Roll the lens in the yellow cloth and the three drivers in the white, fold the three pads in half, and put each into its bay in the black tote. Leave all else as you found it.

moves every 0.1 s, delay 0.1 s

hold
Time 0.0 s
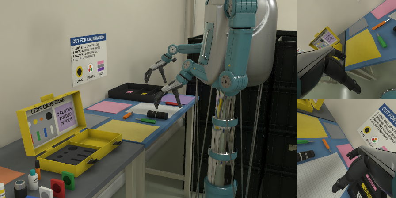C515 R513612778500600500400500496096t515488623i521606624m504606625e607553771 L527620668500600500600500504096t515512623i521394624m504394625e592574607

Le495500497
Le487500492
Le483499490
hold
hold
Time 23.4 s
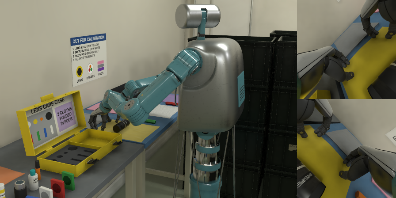C515 R452656717497600497404497526027t515526624i521568625m504568625e533601759 L437656681499600505585503448027t515474624i521432625m504432625e489608600

Rt500498501
R500502500t500500501i500498500m500498500 Lt500499500i500502500m500502500
R501502500t500504500i500497500e499498503 L501503499t500498500m500501500
R502502500t501509498i500494499m500497499 L502502499t500493499i500505499m500502500
R502502500t501515496i500490498m500495499 L502502499t501487497i500509498m500504499
Rt501512497i500493498 L501501499t502481494i500512496m500506498
R501501500t501513496i499492498m500495499 L501501499t502483495i500510497m500506498
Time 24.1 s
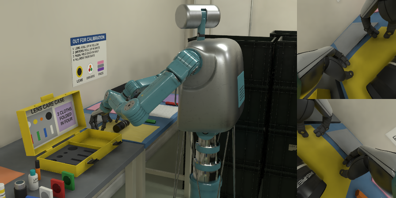C515 R453656716497600497404498526015t516534623i521562624m504565624e533601760 L438656681500600504585503448018t515469623i521437624m504434625e489608599

R502500500t499492503i500503502m500500501 Li500507498m500505499
R502500499t499491503i500505502m500502501 L502500499t500495499m500504500
R502500499t500498501i500501500m500499500 Lt498511505i500496503m500500502
Rt500498501i500499500m500499500 L501500499t499510505i500497503m500500502
R502501500t500501501i500497500m500496500 L501500499t499506504i500499502m500502502
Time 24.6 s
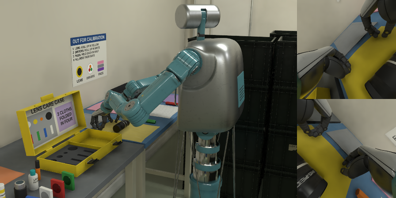C515 R453656716497600498404497526011t515536623i521561625m504563625e533601760 L438657680500600505585503448000t516456621i521444623m504442624e489608598

R502500500 L502501499t500501500i500499500m500499500
R502501500t500501501i500497501m500496501 L502501498t501491497i500506498m500503499
R502501500t499502501i500497501m500496501 L503501498t502483494i499511496m500506498e499497498
R502501500i500496500m500495500 Lt502482493i499512495m500507497
Rt500504500i500494499m500494499 Li499509496
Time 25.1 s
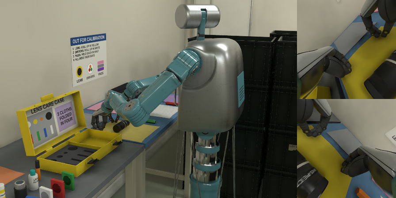C515 R454656716496600497404497526005t516539624i521557626m504559626e534601761 L439656680499600504585503448000t516456622i521446624m504444624e489608597

Rt500505500i500494499m500494499 Lt500507503i500498501m500499502
Rt500505500m500495500 L500500500t500504504i500500502m500500503
Rt500505500i500495499m500495500 Lt500503503i500501501m500501502
Rt500506499i500495499m500495500 Lt500498501i500504500m500504501
Ri500497499m500499499 Lt500496500i500506500m500505500
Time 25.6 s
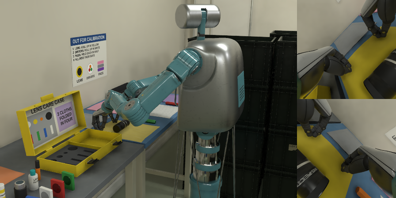C515 R455656716497600497404497526000t515542625i521552626m504551626e534601761 L439656680499600505585503448000t515457624i521444626m504447625e489607597

Rt501514496i499490497m500495498 Lm500506500
Rt502523492i498485494m501493497 Li500507498
Rt503526490i498483493m501491497 Lt501491497i500509497m501505498
Ri498483493 Lt502483494i499513495m501507496
Rm500493496 Lt503475490i498517493m501509495
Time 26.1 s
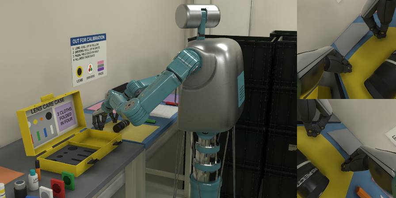C515 R455656716497600497404498526000t514544625i520551626m504547625e534601761 L439656680499600505585503448000t515457625i522448626m504451626e489607597

hold
R500501500t503525490
R500499500i497484493 L499499500t504477490i500518492m501507496
R500496501m502494497 L500496499
R500493501 L500493500
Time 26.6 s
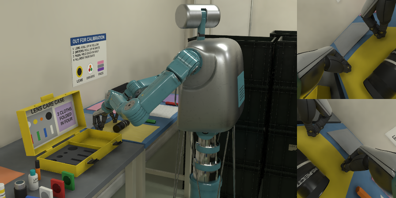C515 R455656716497600497404498526000t514545625i522550625m503546624e534602761 L439656680500600504585503448000t514455625i519448626m504453625e489607597

R500492500 L501492500
R500492499 L500493500i497517493
R500494499 L500495500
R500497500t500498499i498501500m499504500 L500497500t501503500i499501499m501496500
Ri499501500m499505501
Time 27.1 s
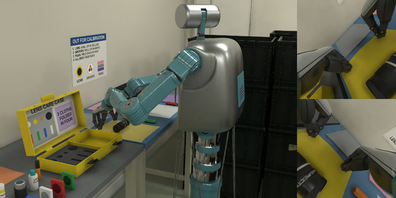C515 R455653716497600498404497526000t515545625i523550625m505546625e534600762 L439653680499600505585503448000t514453624i523450626m503453625e489606597

Rt499498499i500501500 Lt501502500
hold
Rt500502499 Lt501497499
Rt501503499 Lm500501500
Rt501504499m500499500
hold
Lt501497499
Rt501503499 Li500498500
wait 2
Li501498500
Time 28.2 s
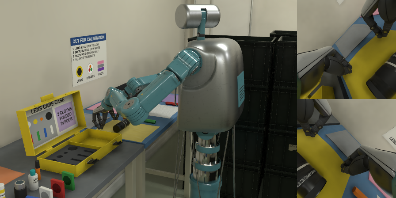C515 R455652716497600497404497526000t513540625i522548625m504550626e534600762 L439652680500600505585503448000t513459625i522451625m504450625e488606597

hold
Ri500502500
Lt501497499
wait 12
Li500497500
hold
hold
Lt501498498
hold
Lt501497499i501498500
Lt501495499i501499500m500501500
hold
Li500498500
Lt501497499
Li500497501
hold
Li501498500
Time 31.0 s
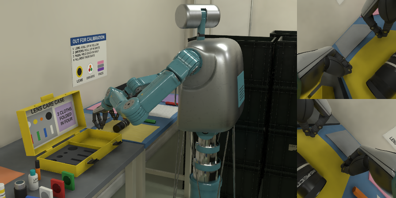C515 R455652716497600497404497526000t513540625i522548625m504550626e534600762 L439652680499600505585503448000t513460624i522452625m504450625e488606597

Lt500496499
hold
Li500498500
Ri501503501 Lt501497499
Rt501503499 Li500497500
hold
Ri500501500
Rt501503499m500499499
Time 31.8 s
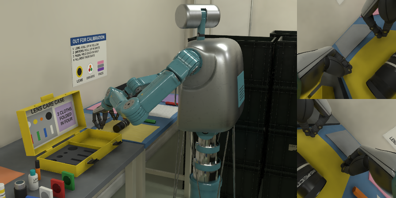C515 R455652716497600497404497526000t513541624i522550626m504550626e534600762 L439652680499600505585503448000t513460624i522452625m504450625e488606597

hold
hold
Rt501504499
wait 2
Rt501503499i501504501 Li501495501m500500499
Rt501495500i501510502m500508501 Lt500505500i502488503m500492501
Rt501481501i502525504m499522503 Lt500520501i501476503m500480502
Rt501476500i502532501m500529500 Lt500529500i501471501m500471500
Rt500476499i500526499 Lt501525500i500474499
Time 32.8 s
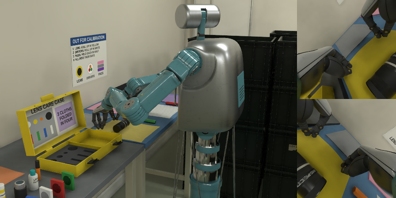C515 R455652716497600497404497526007t514535625i523556627m503558626e534600762 L439652680500600505585503448008t513465624i523443627m504442626e488606597

Rt500485499i498515498m501513498 Lt501514499i499484497m500486499
Ri498506498 Li499492498
Li499498499
Rt501500500 Lt501500500
hold
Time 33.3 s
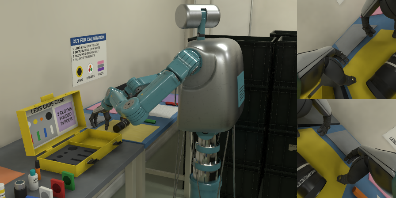C515 R455652716497600497404497526056t514511624i522582626m504582625e534600762 L439652680499600505585503448057t514490624i522417626m504419625e488606597

hold
Lt500499500i499501499
R500501500500500499500 L501501499499500499500i499501500
R501503500 L501503499
R502503500500500498500 L500504499498500499500
R502504500500500498500 L501504499498500499500
R501504500500500498500 L501503499498500499500
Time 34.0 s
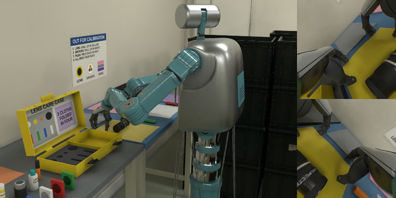C515 R456653716499600497404500526056t515512624i522582626m504582625e534600761 L440654679501600502585500448055t515489624i521418626m504418625e488606597

R501504501 L501503499
R501502501500500499500 L500502499499500499500
R500502500 L500502500
R500501500
R500501500 L500501500
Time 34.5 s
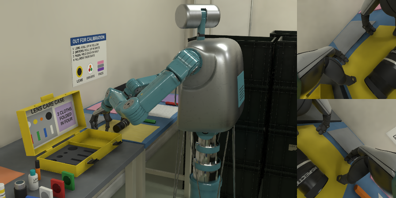C515 R456655716501600497404502526056t515512624i522582626m504582625e534601761 L440655679503600500585498448055t515489624i521418626m504418625e488606598

hold
L500501500
hold
hold
R500501500
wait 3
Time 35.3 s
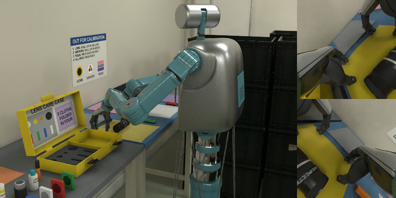C515 R456655716501600497404502526056t515512624i522582626m504582625e534601761 L440655679502600500585498448055t515489624i521418626m504418625e488606598

R500501500 L500501500
R500502500 L500503500
R500503500 L500504500
R500503500 L500503500
hold
Lm500499500
Li501499499
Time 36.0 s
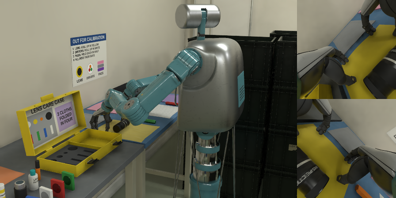C515 R456656716500600497404501526055t515512624i521582626m504582625e534601760 L440656679502600501585499448055t515489624i521419625m504419625e488607598

Ri499500499
hold
R501502500501500500500 L500502500500500501500
Rt500501500i500499500 L501502500500500502500t500499500i500501500
R501502500501500500500m500499500 L501502499m500499501
Rt500503500i501497500m500498500 Lt500497501i500503501m500502501
R501502500t500504500i500498500m500499500 L501501499t500494500i499504500m500502500
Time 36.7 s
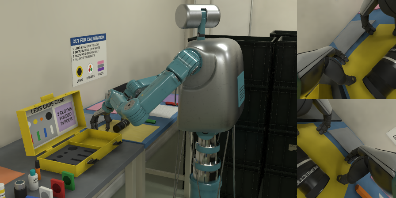C515 R456656716500600499404500526055t515512624i521581625m504582625e534601760 L440656679500600501585501448054t515488624i522419625m504419625e489607598

R502502499t501509499i500495500m500497500 L502502499t501487499i499507500m500504500
R503501499t501516498i500490499m500494499 L502502498t501480497i499512499m500507499
R504502499t501521496i500487498m500491499 L502502498t502479496i500513498m500509498
Rt501517497i500488498m500490499 L503502498t501483496i500512498m500511498
R503501500500500500500t501512497i500491498m500491499 L503501498t500493499i500506499m500509499
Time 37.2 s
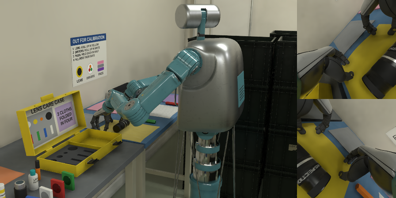C515 R457657716500600499404500526032t516528622i521571624m504578624e534602760 L441656678500600501585501448027t516470622i521431624m504424625e489607597

R503501500t500508498i500493499m500491499 L502500498t499512504i500494502m500499502
R503500500t498487504i500506503m500501502 L502500499t499513504i500494502m500501502
R502500499t498487505i500508503m500503502 Lt499505502i500498501m500499501
Rt499487504i500506502m500500502 L501501499t500498500i500502500
Ri500503501m500498501 L501502499500500500500
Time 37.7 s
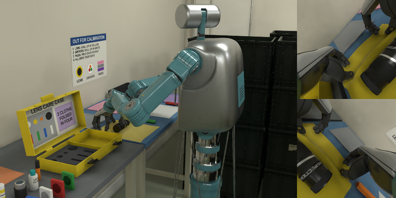C515 R458656715499600499404500526024t515530623i521567625m504571625e535602761 L442656678500600501586501448026t516472624i521432625m504430625e490607596

Rt500495501 Lt500499500
R501502500t500496500
Rt500496500 Lt500501500i500499500
Rt500496500
Rt500499500i500500499m500498500
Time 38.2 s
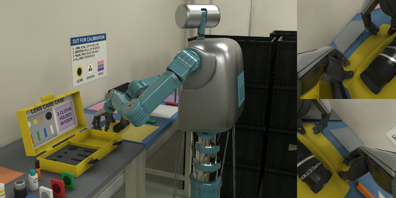C515 R458656715499600499404499526031t515524624i521569626m504570626e535602761 L442656677500600501586501448024t516470624i521434625m504429625e490607596

Rt500501500
Lt500501500
R501502500500500500500
L500502500500500501500
R501503499501500501500
Rt500501500 L501502500500500501500
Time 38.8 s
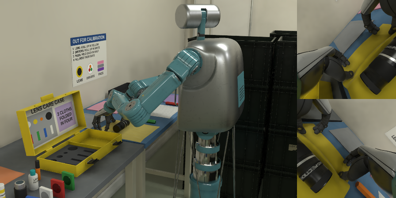C515 R458656715498600500403498526031t515524624i521569625m504570626e535602761 L442656677499600501586501448024t515471624i521434625m504429625e490607596

Rm500498499
Rm500500499 Lt500502501
Rt501500500m500501500
Rt501501500i500501500m500500501
Rt501505499i500499500m500498500 L500503499t500503500i500499500m500501500
R501503500t501510498i500495499m500496499 L501503499t500502500i500501500m500504500
Rt502517496i500490498m500494498 Li500501501
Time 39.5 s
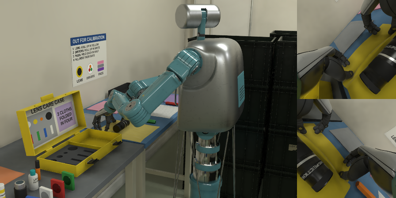C515 R459656715498600500403498526028t515525624i521569625m504568625e535603761 L443656677498600501585502448024t515470624i521433625m504430625e490608596

R501502500t502520494i500489497m500494498 L502502499t500500501i500503500m500504500
R501502500t502517495i500491498m500495498 L502502498i500503500m500504500
R502501499i499494499m500495499 L503503498t500498501i500505500m500504500
R502500499 Lt500501500i500502500m500502500
Rt500503500i500496499m500496500 L502503499t500495499i500504499m500502500
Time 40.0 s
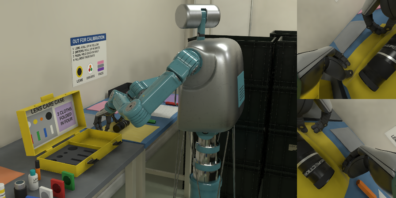C515 R460657715498600500403498526000t517546619i521557623m504559623e536603761 L443656677498600501586502448016t515467624i521436626m504436625e491608595

Rt500503500i500496499m500497500 Lt501488496i500510497m500504499
Rt500502500 Lt501485495i500512496m500505498
Rt500499501i500499500 Lt501490496
Rt500496502i500501501m500500501 L500501500t500497499i500503499m500503499
Rt499494503i500502502m500501502 Lt500501501i500500501m500501500
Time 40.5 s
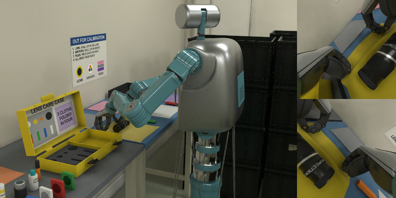C515 R460657715498600500403498526000t516546620i521556623m504556623e536603762 L444657677498600501586502448000t516456620i521445623m504440623e491608594

Rt499494502i500502501 Lt499511504i500494502m500497502
Rt500495502i500502501 Lt499511504i500493503m500497502
Li500492503
Rt500497502i500502501 Lt500507502i501494502
Lt500507502
Lt500507501i501494501
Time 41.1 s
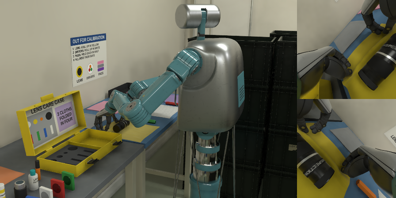C515 R460657715498600500403498526003t515540623i521558625m504556624e536603762 L444656677498600501585502448009t515464624i521441625m504439625e491608594

Lt500507501
Lt500509501i500494501m500499500
R500498500t500496500m500501500 L500499499t500511501i500493500m500497500
R500494500500500499500t500495500m500502500 L500495500
R499489501500500499500t500490500i500506500m500508500 L499490500499500499500t500512501i500491500m500493500
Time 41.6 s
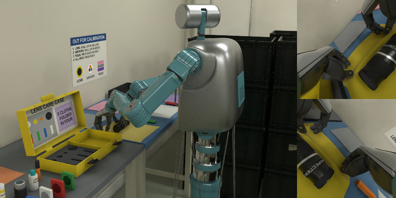C515 R460656715498600500403498526005t515538624i521560625m504557625e536603762 L444656677498600501585502448020t515471624i521435626m504437625e491608594

R499487501500500499500t500496501i500502501m500504501e495491503 L499487501t500501500i500499500m500497500
R499489500t500492501i500506501m500507501 L499488501t500502500i500497500m500493500
R499492500500500499500t500497500i500502500m500503500 L499492500500500499500t500498499i500501499m500497500
R500495500t500492500i500507500m500508500 L499495500t500505500i500495500m500492500
Rt500489500i500511500m500511500 Lt500507500i500493500m500492500
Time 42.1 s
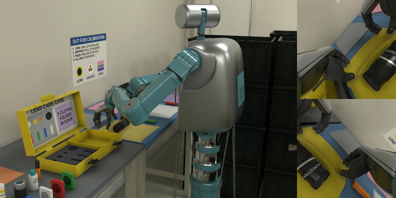C515 R460651715500600500403500526022t515528624i521565626m504565626e534600763 L443651677500600500585500448034t515478625i521429625m504429625e489606595

R500499501t500488500i500512500m500512500
L500500500
hold
hold
hold
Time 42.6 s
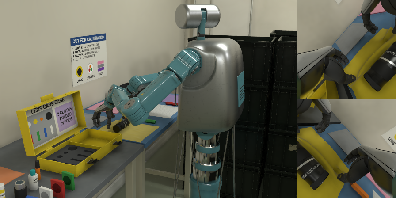C515 R460650715500600500403500526048t515516624i521578626m504578625e534600763 L443650677500600500586500448048t515485625i522422625m504421625e489605595

Rt500499500i500501500m500501500 Lt500501500i500499500m500499500
Rt500495500i500505500m500504500 L500500499t500504500i500496500m500496500
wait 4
Rt500498500i500501500m500502500 Lt500502500i500498500m500498500
Rt500497500i500503500m500504500 Lt500504500i500496500m500496500
L501499500
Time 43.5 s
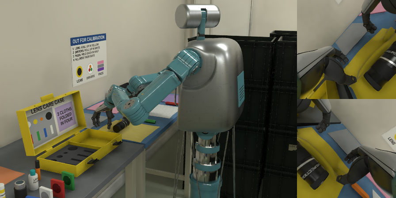C515 R460650715500600500403500526058t515510624i521583626m504583625e534600763 L443650677500600500586500448058t515489625i522417625m504417625e489605595

hold
Rt500498500i500502500m500501500 L500500500t500502500i499498500m500498500
R500499500t500498500m500501500
L500500500i500499500
Rm500501500
R501500500
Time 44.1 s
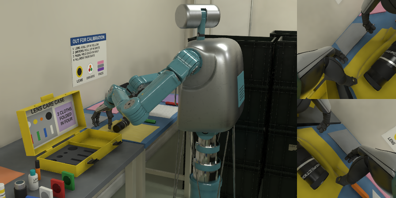C515 R460650715500600500403500526065t515507624i521587626m504587625e534600763 L443650677500600500586500448065t515493625i521413626m504413625e489605595

hold
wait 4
R499501500t500501500 L499501501t500501500
R498502500t501506500i500498500m500498500 L499502501t500497500i500503500m500502500
R498503499t500503500i500499500 L498503501t500499500i500502500
R498503499500500501500t500505500i500496500m500495500 L498503502500500501500t500494500i500505500m500505500
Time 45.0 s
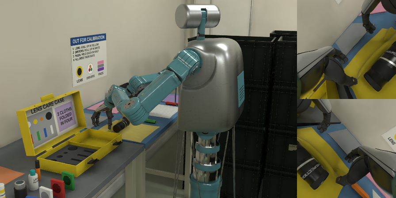C515 R460650715500600500403500526064t515508624i521587626m504587625e534600763 L443650677500600500586500448065t515493625i521413626m504413625e489605595

R498504500t500505500i500496500m500495500 L498504502t500497500i500505500m500505500
R499504500i500494500m500495500 L499504502t500495500m500505500
R499504500t500504500m500495500 L498504502i500505500m500505500
R498504500t500504500i500495500m500495500 L498504502t500497500i500505500m500505500
R498505500i500495500m500495500 L499505501t500497500i500505500m500505500
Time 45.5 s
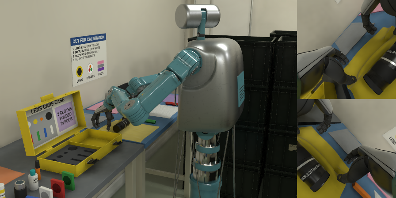C515 R459652715499600500403499526051t515515624i521580626m504580625e534600762 L442652678499600500585501448052t515487625i521420626m504420625e489606596

R499505500t500499500i500498500m500499500 L499505500t500496500i500504500m500504500
R500504500t500505499i500496499m500498499 L500505500t500496500
R500504500t500501500i500498500m500498500 L500504500t500498500i500502500
R500505500t500503500i500497500 L500505500t500494499i500505499m500503499
R500506500t500507499i500494499m500497500 L500505500t500498500i500499500m500501500
